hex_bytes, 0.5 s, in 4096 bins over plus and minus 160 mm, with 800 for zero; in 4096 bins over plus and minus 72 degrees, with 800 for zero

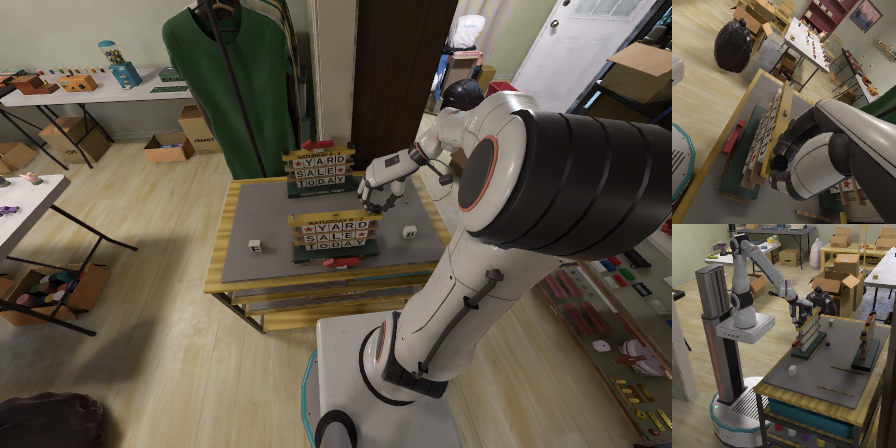R 136 544 481, 0 100 0, -100 0 7, 24, tips 21 43 177, 34 88 178, 9 87 178, -14 57 94, -30 56 84. Base. Head -6 53. Camera 798, 0 80 60, 100 0 0

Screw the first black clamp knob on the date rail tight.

8077FE806803804871F1A8158797C97F77FD7EA7F47F87E08018007BE8108107C4800800800800800
